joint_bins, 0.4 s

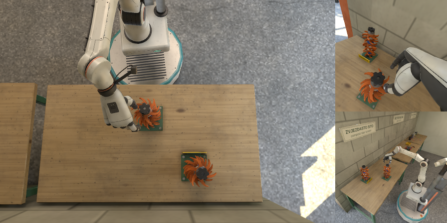R joints 13 2 87 5 68 -35, 647 -15 306, 0 25 -97, 100 2 1, 41, tips 17 24 176, 22 111 178, 9 62 105, -14 57 94, -30 56 85. Torso joints 310. Base. Camera 800 103 1214, -17 2 -98, 11 99 0

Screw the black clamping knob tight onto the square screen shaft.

116 110 148 123 120 143 80 129 129 128 128 128 128 128 128 128 128 128 128 128 128 128 128 128 128 128
